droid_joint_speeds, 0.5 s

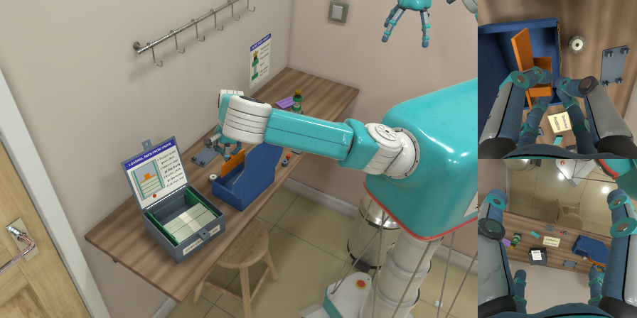R joints 125 31 -54 81 127 -115 4, 289 -10 535, 0 0 -100, 0 100 0, 126, tips 0 -73 123, 72 0 123, 0 72 123, -72 0 123. L joints 99 88 -117 102 -81 58 92, 445 479 161, 12 4 -99, 41 91 9, 8, tips 0 6 122, 17 0 123, 0 -15 123, -8 0 123. Torso joints 527. Base. Camera -461 878 1011, 67 -33 -66, -44 -90 0

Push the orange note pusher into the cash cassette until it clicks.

[0.00, 0.00, 0.00, 0.00, 0.00, 0.00, 0.00, 0.00, 0.000, 0.000, 0.000, 0.000, 0.000, 0.000, 0.000, 0.000, 0.000, 0.000, 0.000, 0.000, -0.19, 0.35, 0.06, -0.38, 0.25, 0.07, -0.93, 1.00, 0.000, 0.000, 0.000, 0.000, 0.000, 0.000, 0.000, 0.000, 0.000, 0.000, 0.000, 0.000, 0.000, 0.000, 0.000, 0.000]
